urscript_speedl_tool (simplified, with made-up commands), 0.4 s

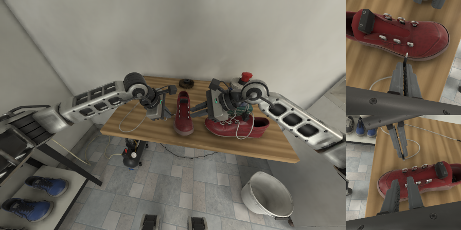R 83 320 335, -71 65 27, 4 -35 94, 15. L -21 358 360, 42 86 30, -4 34 -94, 4. Base. Camera 431, 0 71 71, 100 0 0

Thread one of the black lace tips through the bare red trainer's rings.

right: speedl(in_tool([-0.015, 0.002, 0.042, 0.00, 0.00, 0.00]), a=5)
right: rq_move(220)
left: speedl(in_tool([0.005, 0.008, 0.045, 0.01, 0.02, 0.02]), a=5)
left: rq_move(255)
set_base([0.000, 0.000, 0.000])
